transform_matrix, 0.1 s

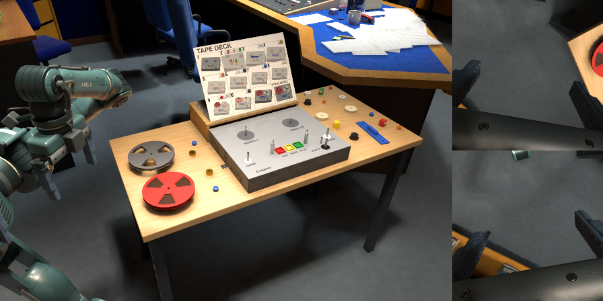R 330 -123 381, 0 0 -100, 0 100 0, 110. L 333 114 373, 0 0 -100, 0 100 0, 110. Base. Camera 817 -318 838, -26 77 -59, 95 31 -2
right matrix: -1.000 0.002 0.000 0.330 0.002 1.000 0.000 -0.123 0.000 0.000 -1.000 0.381; gripper: 0.110
left matrix: -1.000 0.000 0.000 0.333 0.000 1.000 -0.001 0.114 0.000 -0.001 -1.000 0.373; gripper: 0.110
base: 0.000 0.000 0.000

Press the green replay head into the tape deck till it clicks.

right matrix: -1.000 0.001 0.000 0.331 0.001 1.000 0.001 -0.123 0.000 0.001 -1.000 0.381
left matrix: -1.000 0.000 0.000 0.333 0.000 1.000 0.000 0.114 0.000 0.000 -1.000 0.373
base: 0.026 -0.020 0.063
